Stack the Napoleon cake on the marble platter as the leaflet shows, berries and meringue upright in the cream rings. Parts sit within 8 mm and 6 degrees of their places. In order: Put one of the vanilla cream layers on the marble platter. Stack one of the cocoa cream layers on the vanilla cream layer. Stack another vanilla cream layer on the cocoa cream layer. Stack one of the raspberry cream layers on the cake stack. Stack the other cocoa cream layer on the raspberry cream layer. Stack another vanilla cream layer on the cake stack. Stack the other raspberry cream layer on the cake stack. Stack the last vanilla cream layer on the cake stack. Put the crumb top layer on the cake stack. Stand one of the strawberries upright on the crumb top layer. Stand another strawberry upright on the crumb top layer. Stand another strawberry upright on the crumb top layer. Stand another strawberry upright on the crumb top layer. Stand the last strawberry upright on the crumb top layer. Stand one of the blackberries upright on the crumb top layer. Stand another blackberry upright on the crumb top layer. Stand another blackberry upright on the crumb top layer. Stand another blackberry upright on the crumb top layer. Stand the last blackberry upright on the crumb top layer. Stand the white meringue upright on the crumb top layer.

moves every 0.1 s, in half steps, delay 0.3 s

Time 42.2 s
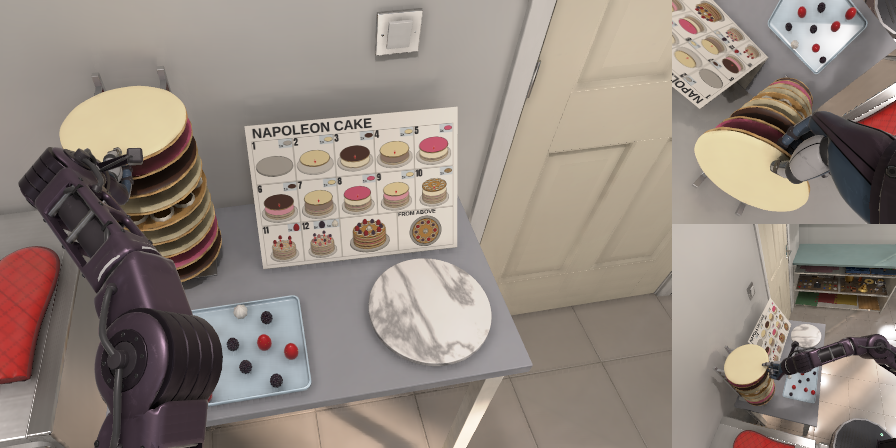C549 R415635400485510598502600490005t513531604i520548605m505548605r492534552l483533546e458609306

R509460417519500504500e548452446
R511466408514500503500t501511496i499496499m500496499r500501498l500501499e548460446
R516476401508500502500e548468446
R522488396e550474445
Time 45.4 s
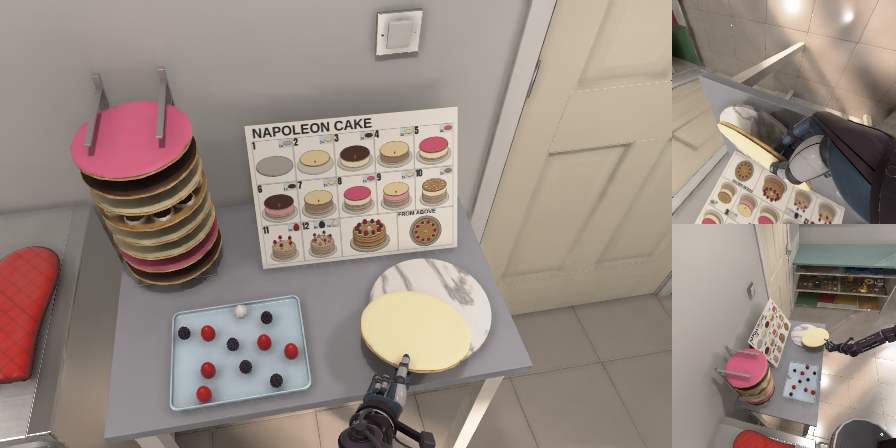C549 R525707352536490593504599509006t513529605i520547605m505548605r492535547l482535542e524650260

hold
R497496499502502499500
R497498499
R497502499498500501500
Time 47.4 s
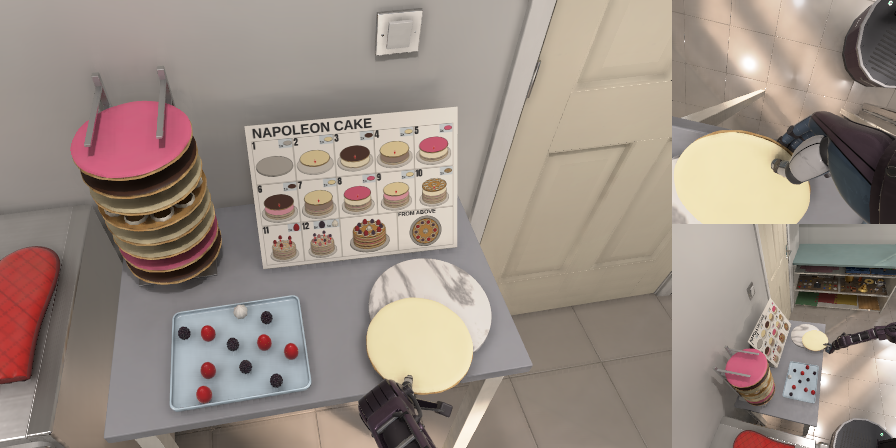C549 R526724352533542585485591461005t513533603i521550606m506550606r491536547l482535542e520649269

Rt500495501i499502500m500502499r500499503l501497503
Ri500500499r500498506l500499503
R498500497t500499500r500500503l501498503
R496500486m499499500r500500503
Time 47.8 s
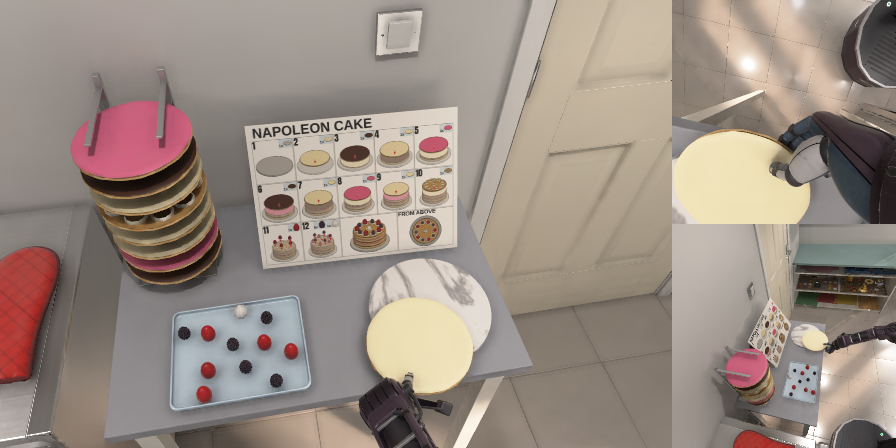C549 R526724352533542585485591461017t513526604i520556606m506556606r491535549l482535544e520649270

R491498475l501499502
R488496472501502502500r500499502
R490494478502506503500r500500502l500500501
R494492484504512509500l500500501
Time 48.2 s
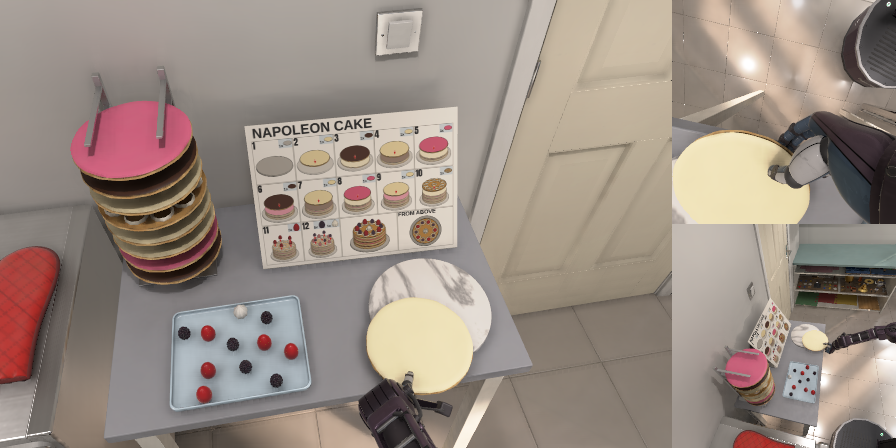C549 R526724351533542585485591461018t513524605i520555605m506555606r491534553l482532547e521649269

R497488492507518514500r500500501
R499486496509524521500l500501501
R499484498510526522500
R499484498508524519500
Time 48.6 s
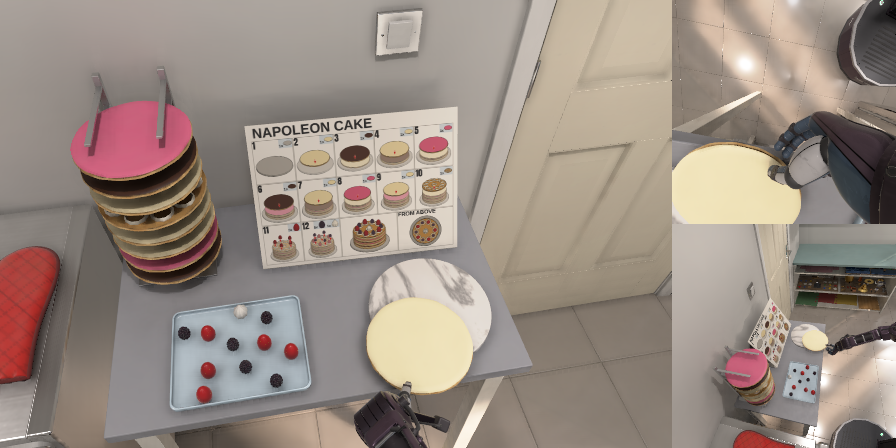C549 R525723346535542584480591463018t513524604i520555605m505555606r491534555l482532549e522649264

R499488498507518514500
R501492509506512508500
R506496520
R509498532
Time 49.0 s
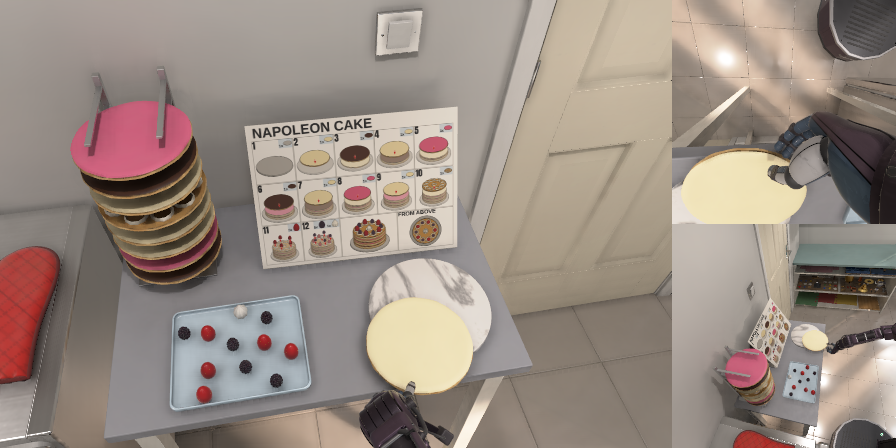C549 R525720346543542580462589474018t513524604i520555605m505555606r491534556l482533550e523649262

R513498537500500500500
R512498540
R512498540
R511498538m501501500
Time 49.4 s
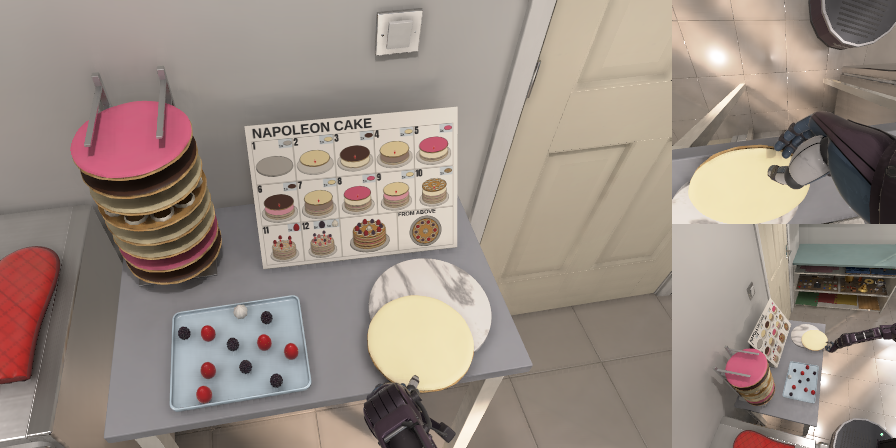C549 R527719349546542578457588478018t513524604i520555605m505554605r491534556l482533550e522649264

R513498537
R509500532
R508498526
R503498515
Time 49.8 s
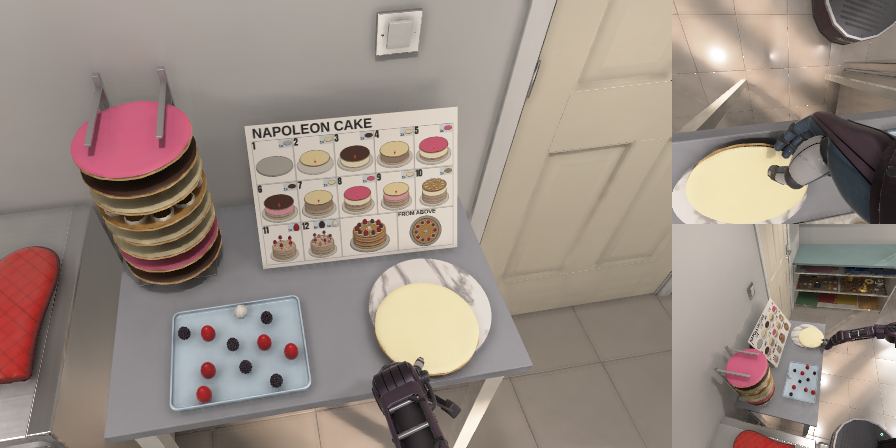C549 R530719358546542578457588478018t513524604i520555605m505554605r491534556l482533550e519650271

hold
Rm499501500
hold
R499500498
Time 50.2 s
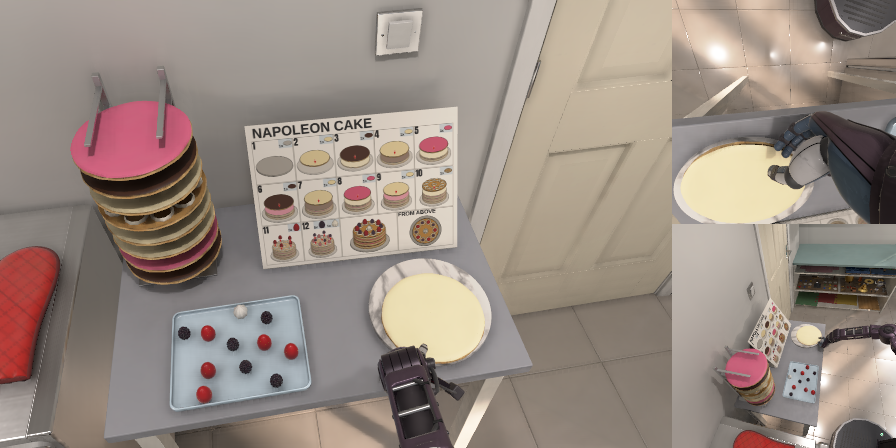C549 R532719363546542578457588478018t513524604i520555605m506554605r491534556l482533550e517651276

R504498495499498498500
R510498493497496495500
R522498486493492490500
R530498480491488487500
R540498481488486486500
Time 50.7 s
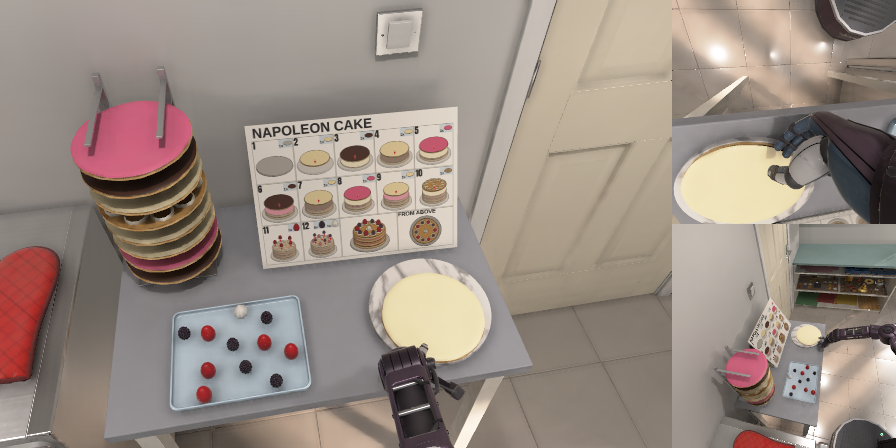C549 R532719363546542578457588478018t513524604i520555605m505555605r491534556l482533550e517651276

R546498486487486484500
R547498495490486485500
R544498502491486487500e489502517
R532496505493490490500
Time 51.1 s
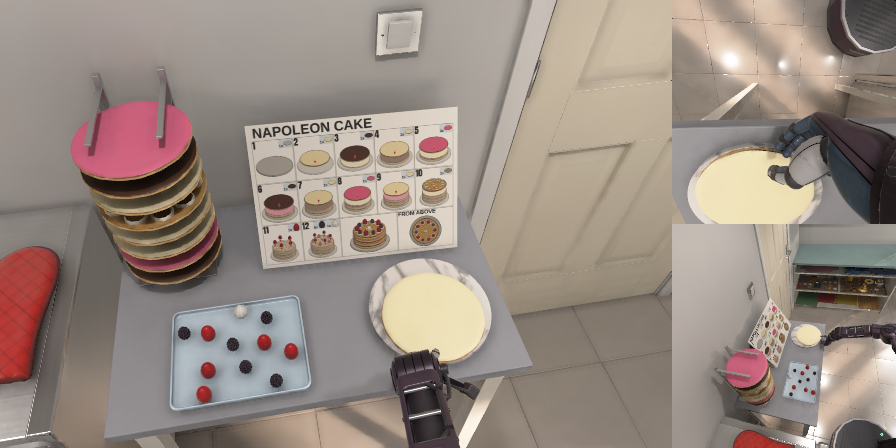C549 R538719360543544579466589469018t513524604i520555605m505555605r491534556l482533550e518651275

R520496508496494493500
R507498514498498497500
R498498523
R493498526m501500500
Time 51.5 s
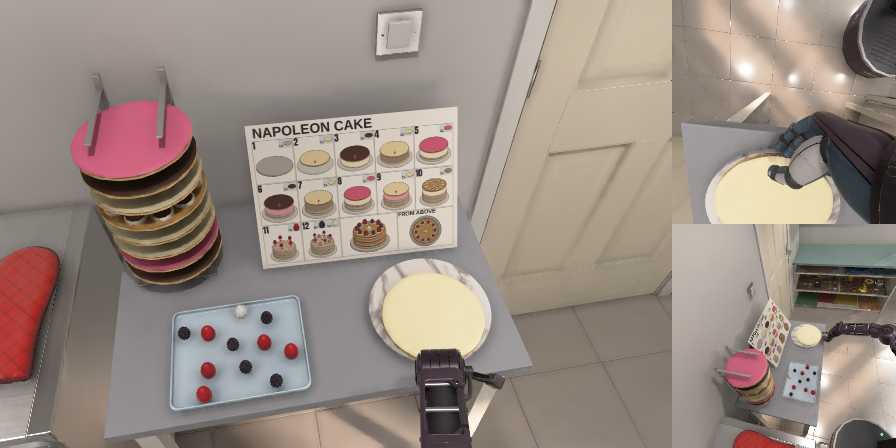C549 R547719360539545580478589461018t513524604i520555605m505555605r491534556l482533550e516651277

R493500522
hold
R497498502m500501501
R499494491502500499500
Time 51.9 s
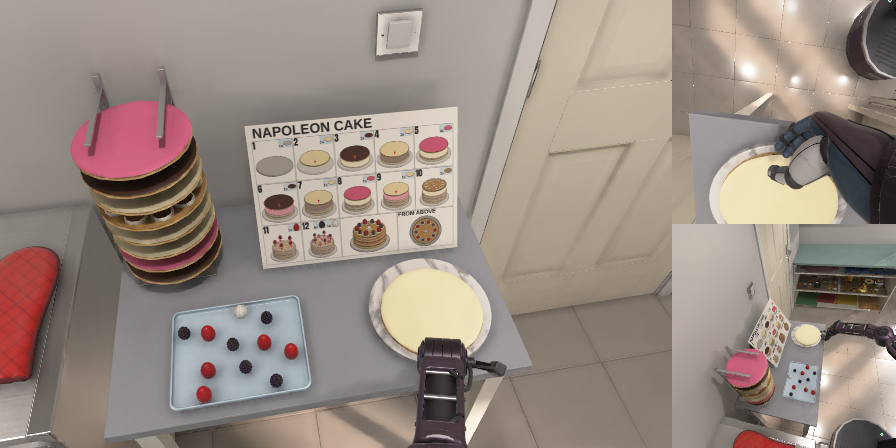C549 R548719365539546580479589459018t513524604i520555605m505555605r491534556l482533550e512654283

R501486483503500498500
R500482478508498494500
R498478479514494493500
R497476481522492490500
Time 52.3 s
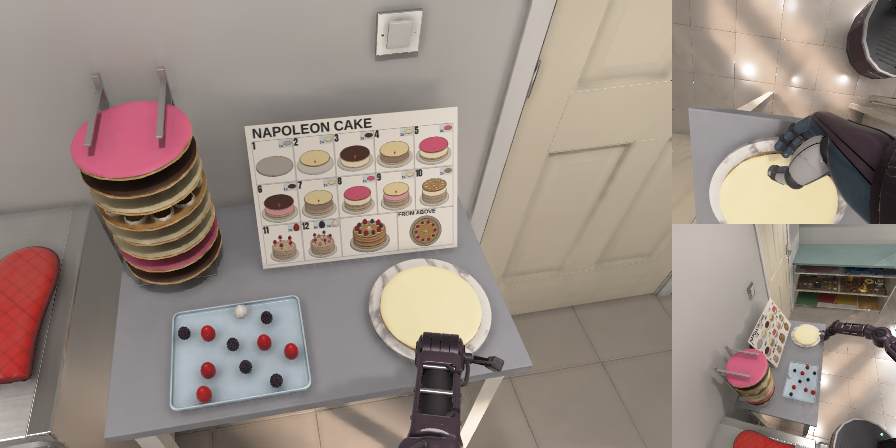C549 R548719365539545580479589459018t513524604i520555605m506555605r491534556l482533550e512654283

R492472481528488488500
R484470484528488488500
R476470489525488491500t500499500
R455468497516490494500
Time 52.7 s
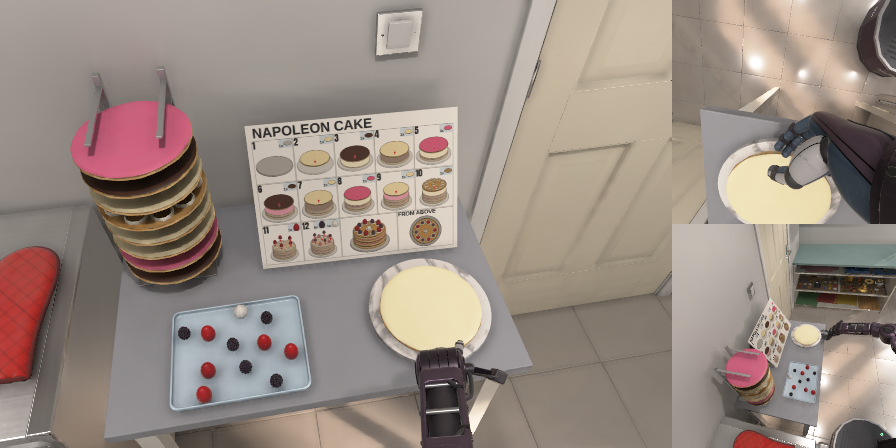C549 R548715361539536585485593468018t513524604i520555605m506555605r491534556l482533550e518650274

R432466502508490497500
R412460508502488499500
R403458509500488500500
R395454512500488500500e498482511
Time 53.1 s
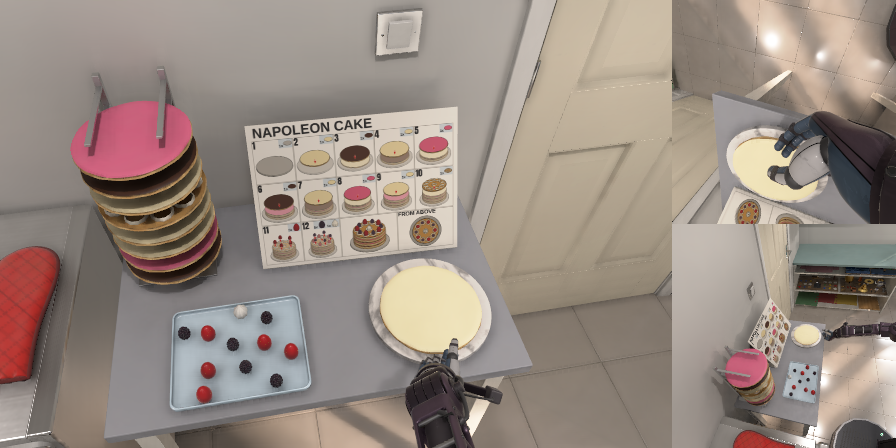C549 R543708360533518592494598483019t513523604i520555605m506555605r491534556l482533550e522648265

R395456512500486500500e493482514
R395454512500486500500e489482524
R395456512500488500500
R397456511500488500500
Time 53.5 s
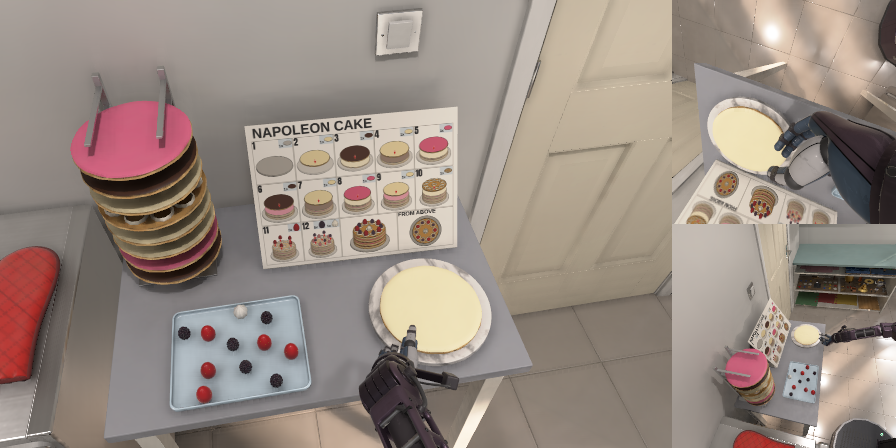C549 R521699362525517595496599483019t513523604i520555605m506555605r491534556l482533550e522645265

R397456511500486500500
R397454511500488500500
R395454512500488500500
R395454512500488500500
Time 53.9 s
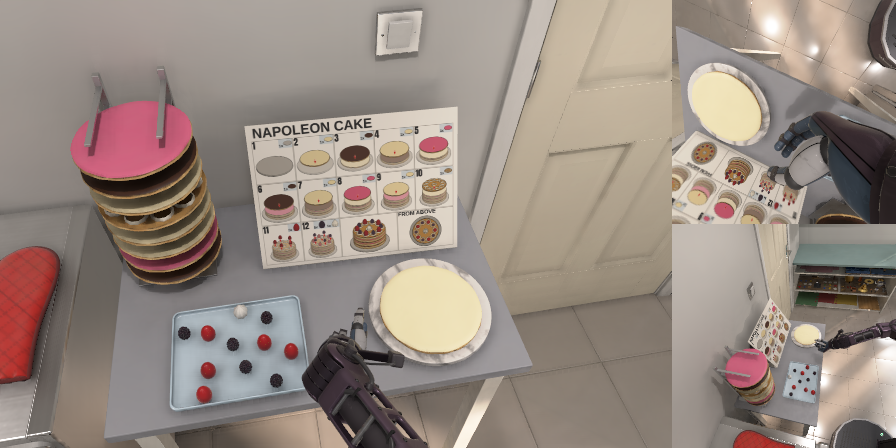C549 R502691365517517597497598483019t513523604i520555605m506555605r491534556l482533550e520642270

R395454512500486500500e465468548
R395454512500486500500
R397454511500488500500
R396454509500488500500
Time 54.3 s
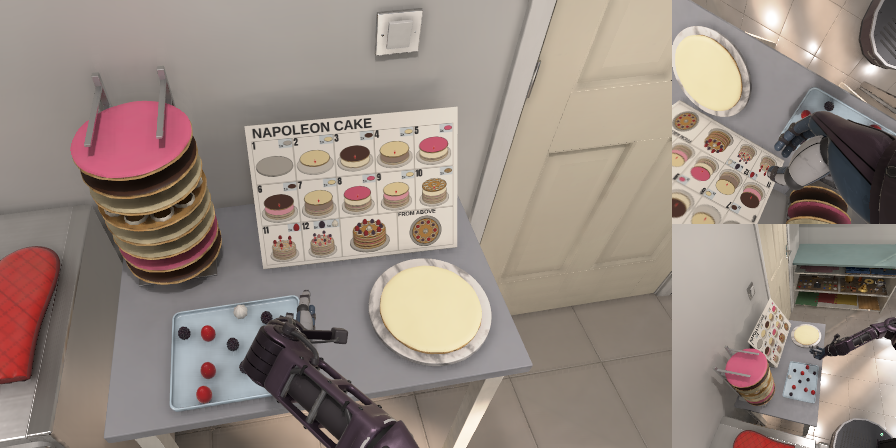C549 R481682367509517598499598483019t513523604i520555605m506555605r491534556l482533550e515639279

R396456509500488500500
R397456511501488502500
R395454512501486502500
R395454512500486500500
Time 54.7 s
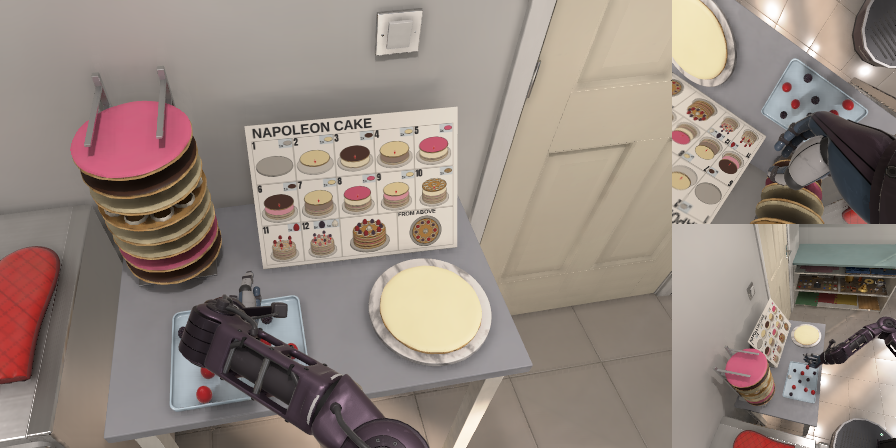C549 R459672370500518598500598482019t513523604i520555605m506555605r491534556l482533550e506632289

R397454518502488499500
R404460533503490501500e422472538
R411466550503490501500e422484535
R432476564504492499500e426498533
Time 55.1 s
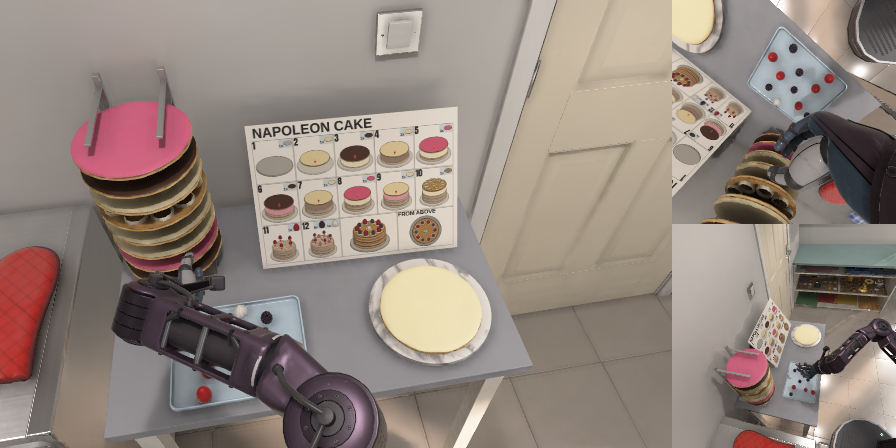C549 R435662374490518598502598482019t513523604i520555605m506555605r491534556l482533550e490625301

R454486572506496501500e436506526
R475494560e453512519
R488498539503498501500e472512512
R498498518
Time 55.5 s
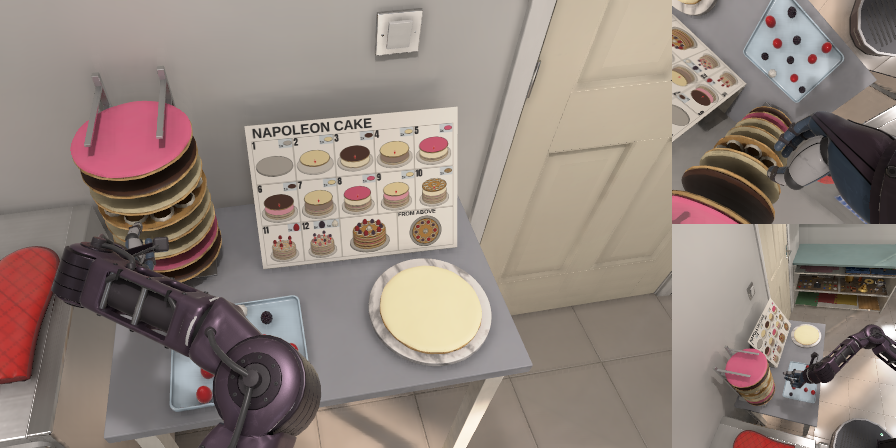C549 R419656385484516598503599485019t513523604i520555605m506555605r491534556l482533550e474624308

hold
hold
hold
hold
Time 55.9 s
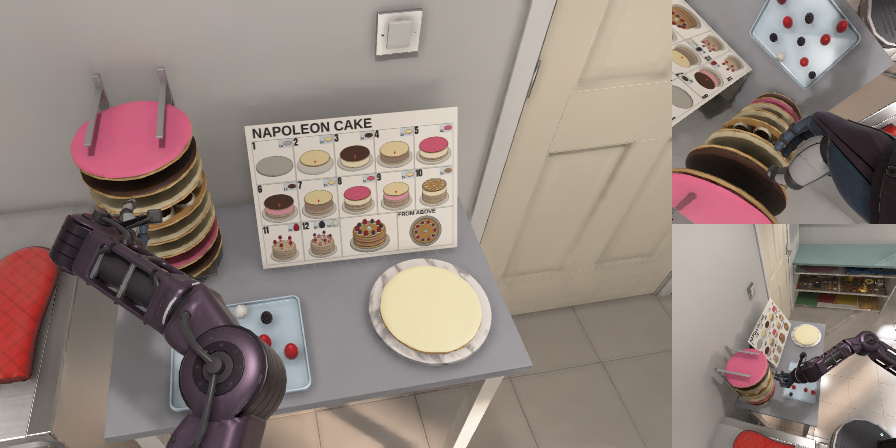C549 R417656393483514598502599486019t513523604i520555605m506555605r491534556l482533550e470625310

hold
R497500507
R494500516502500499500
R491498526
R489498531
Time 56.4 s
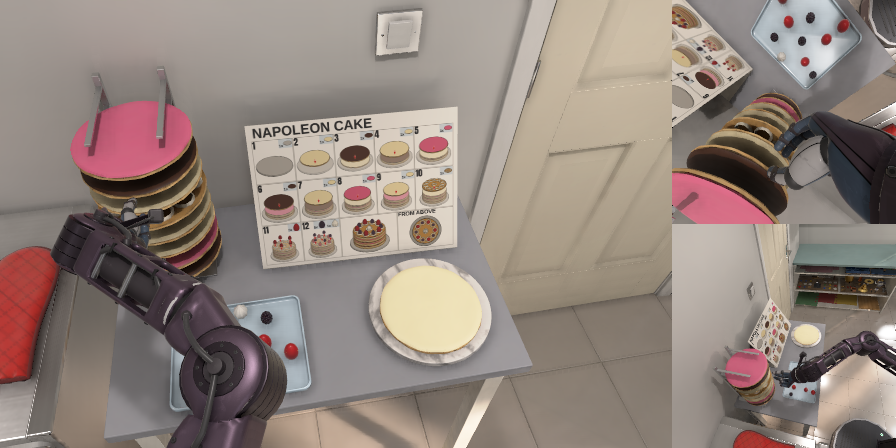C549 R417655393483514598502599486019t513523604i520555605m506555605r491534556l482533550e470625309

R490498536
R491498533
R493498526
R495498518
